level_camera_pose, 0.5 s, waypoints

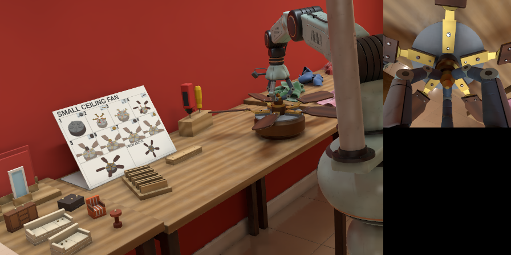R 307 472 1839, -1 100 -1, 56 1 83, 21, tips 0 -19 132, 18 8 132, -16 9 131. Base. Camera 617, -3 29 96, 99 11 0
R577618710499600499556501583021t500500500i500500500m500500500 B500500500

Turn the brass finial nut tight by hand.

R577618710499600499569501572007t500516489i478490482m518487484
